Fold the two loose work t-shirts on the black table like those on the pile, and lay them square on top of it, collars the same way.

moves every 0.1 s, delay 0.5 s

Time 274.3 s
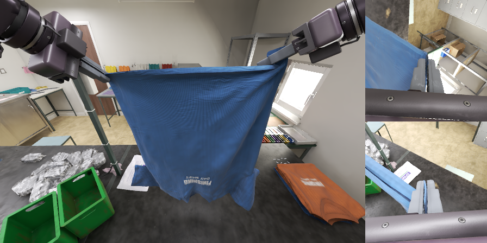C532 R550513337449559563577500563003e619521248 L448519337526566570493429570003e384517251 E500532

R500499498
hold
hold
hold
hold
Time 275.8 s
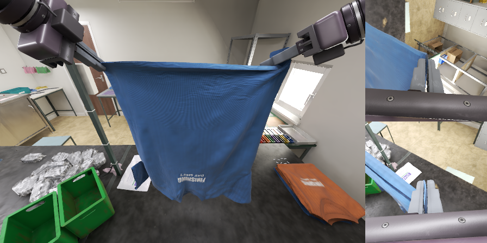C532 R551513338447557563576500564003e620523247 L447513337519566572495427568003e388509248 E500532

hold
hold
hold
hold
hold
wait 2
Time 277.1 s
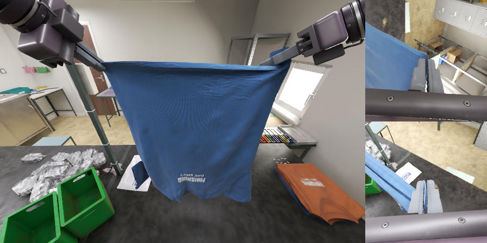C532 R551513338447557563576500564003e620523247 L447513337519566572495427568003e388509248 E500532

R501499491500497500500 L502500516503503506500
R501499490500497500500 L503500518503503507500
R501499490500497499500 L505500519504504507500
R501499490500496499500 L505500521504504508500
R499499489499496499500 L505500522504504508500e513493510
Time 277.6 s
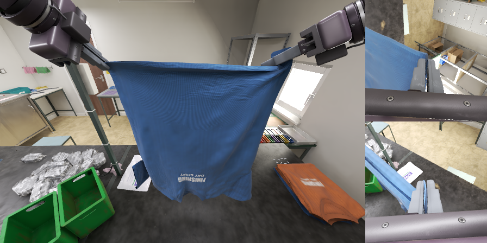C532 R551513336446558561575500566003e620523247 L448513341517566573500426567003e390508250 E500532

R499499489499496499500 L506501523504504508500e513493510
R499499489500496500500 L507500523504505508500
R498499489500496500500 L507500522504505508500
R497500490499496499500 L507500522504504509500
R496499490499496499500 L508501522504504509500
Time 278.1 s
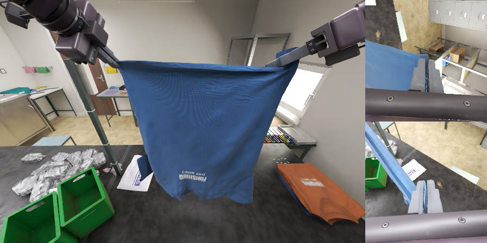C532 R552513332443558558571500570003e621525246 L450513351514564575514423563003e395505254 E500532

R496499490500496499500 L508501522504504508500
R496499490500496499500 L509501522504504508500
R495499490499496499500 L509500521504504508500
R494499490499496500500 L510501521504504508500
R493499490500496500500 L510501521504504508500
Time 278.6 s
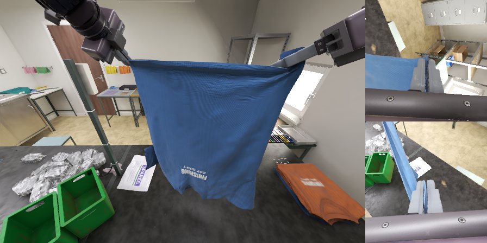C532 R551513328439559554566500575003e622526245 L455513364510561578532423556003e402502260 E500532

R493500491500496499500 L511501521504504508500e519498511
R493500491499496499500 L511500520504504508500
R492499491499496499500 L511500519504504509500
R492499492499496499500 L511501520504505509500
R491499492499496500500 L512502520504505508500
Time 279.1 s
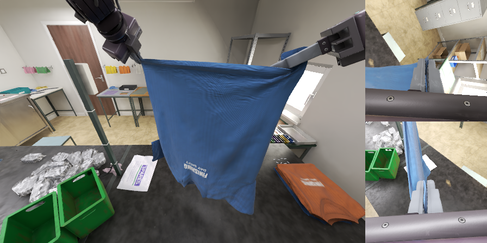C532 R549513324436559549561500579003e622526245 L460513376507557582548426548003e411500266 E500532

R490499493500496500500 L512501520504504508500
R490499493500496499500 L512501519504504508500
R490499493499496499500 L514501518504504508500
R489499493499496499500 L514502518504504508500
R488499494499495499500 L514502517504504508500
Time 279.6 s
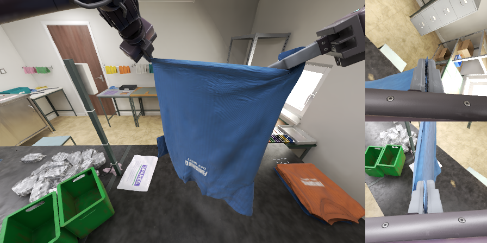C532 R545513320434560544555500583003e621525245 L467513388505553584563433539003e421499272 E500532

R488499494499495500500 L514501517504504508500
R488499495500496500500 L514501517504504508500
R488499495500496499500 L514502516504504508500
R488499496499496499500 L513502514504504508500
R488499496499496499500 L512501512504504507500
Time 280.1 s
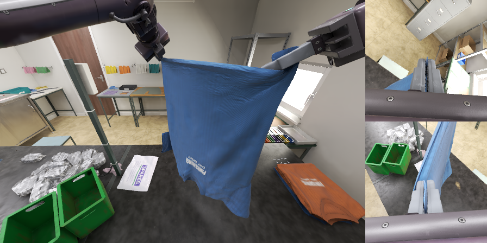C532 R540513318431561540550500587003e620524246 L476513398504548587575441529003e431500277 E500532

R489499496500496500500 L511502511503503506500
R490499496500497500500 L509502510503502505500
R492499496499497499500 L508502508502502504500
R493500496 L506502506502502503500
R494500497 L504502505502502503500
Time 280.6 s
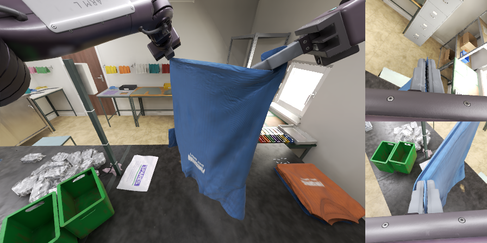C532 R535513318429561535544500590003e619523248 L484512406504543590586452519003e442503282 E500532

R495499496500498500500
hold
R498499496
hold
hold
